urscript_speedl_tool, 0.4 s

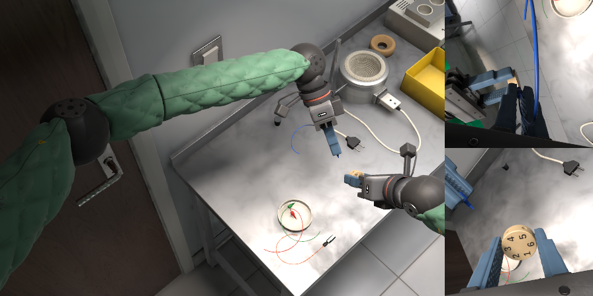R 254 1004 534, -40 70 59, 91 35 21, 39. L 202 953 588, 34 75 -57, 8 58 81, 7. Camera 1190, -5 85 53, 100 6 0

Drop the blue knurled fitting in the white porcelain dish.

speedl(in_tool([0.000, 0.000, 0.000, 0.00, 0.00, 0.00]), a=5) # right
rq_move(187) # right
speedl(in_tool([0.072, 0.016, 0.021, 0.05, 0.31, 1.81]), a=5) # left
rq_move(254) # left
